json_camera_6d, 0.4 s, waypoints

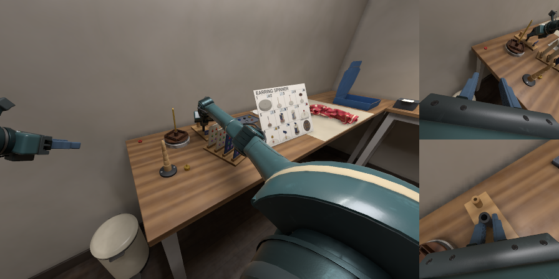R -37 -94 863, -10 31 94, 99 -9 14, 15. L -438 14 448, 22 9 97, 96 13 -23, 45. Base. Head -45 31. Camera 1282, 0 -86 -51
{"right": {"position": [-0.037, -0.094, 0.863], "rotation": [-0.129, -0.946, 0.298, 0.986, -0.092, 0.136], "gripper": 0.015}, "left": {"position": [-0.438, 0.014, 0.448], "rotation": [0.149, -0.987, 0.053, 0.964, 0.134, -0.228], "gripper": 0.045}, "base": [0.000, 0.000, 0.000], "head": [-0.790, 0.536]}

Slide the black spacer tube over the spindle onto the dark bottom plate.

{"right": {"position": [-0.037, -0.140, 0.830], "rotation": [-0.132, -0.946, 0.297, 0.986, -0.094, 0.140], "gripper": 0.000}, "left": {"position": [-0.438, 0.015, 0.448], "rotation": [0.149, -0.987, 0.053, 0.964, 0.134, -0.228], "gripper": 0.045}, "base": [0.000, 0.000, 0.000], "head": [-0.788, 0.537]}
